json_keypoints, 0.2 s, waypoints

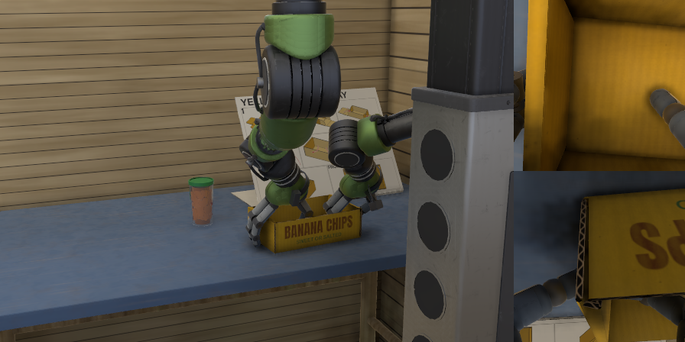R 441 -72 802, 44 4 -90, -8 100 0, 11, tips 0 -13 128, 12 16 128, -12 14 130. L 438 94 800, 35 4 -93, 7 -100 -2, 86, tips 0 52 145, 12 -51 147, -12 -51 147. Base. Camera -761 614 1263, 90 -36 -24, -37 -93 -1
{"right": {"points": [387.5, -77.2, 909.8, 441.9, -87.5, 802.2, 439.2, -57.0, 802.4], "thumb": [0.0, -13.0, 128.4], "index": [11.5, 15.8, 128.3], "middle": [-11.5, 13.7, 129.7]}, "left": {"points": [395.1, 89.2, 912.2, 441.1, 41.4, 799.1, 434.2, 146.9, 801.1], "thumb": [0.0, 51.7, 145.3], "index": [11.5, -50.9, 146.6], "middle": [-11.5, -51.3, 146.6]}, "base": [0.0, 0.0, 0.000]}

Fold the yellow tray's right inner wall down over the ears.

{"right": {"points": [386.6, -75.6, 911.6, 440.4, -81.0, 804.0, 438.7, -61.1, 804.0], "thumb": [0.0, 2.0, 118.4], "index": [11.5, 9.3, 125.8], "middle": [-11.5, 0.8, 123.7]}, "left": {"points": [393.9, 87.0, 898.0, 438.1, 46.7, 781.7, 431.1, 150.3, 789.6], "thumb": [0.0, 50.0, 147.1], "index": [11.5, -50.8, 146.7], "middle": [-11.5, -51.8, 146.6]}}
